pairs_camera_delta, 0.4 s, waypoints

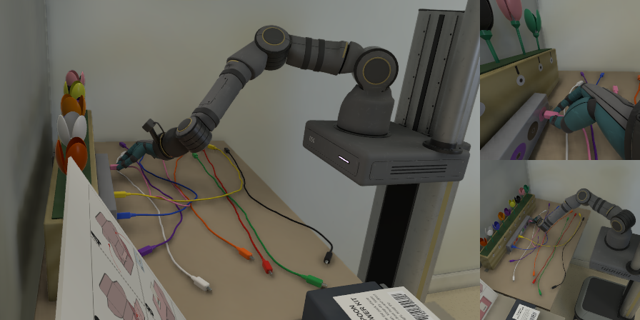R -289 13 1027, -80 60 -3, -28 -34 90, 0, tips 13 31 104, 14 49 105, 6 38 53. Base. Camera 413, 10 -94 -33

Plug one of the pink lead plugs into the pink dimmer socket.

position x=-8 y=+1 z=-6 rotation rx=+0.2 ry=-0.3 rz=+0.0 grip=+1 thumb thumb_x=+3 thumb_y=+17 thumb_z=-7 index index_x=+2 index_y=-18 index_z=-8 middle middle_x=+0 middle_y=+0 middle_z=+0
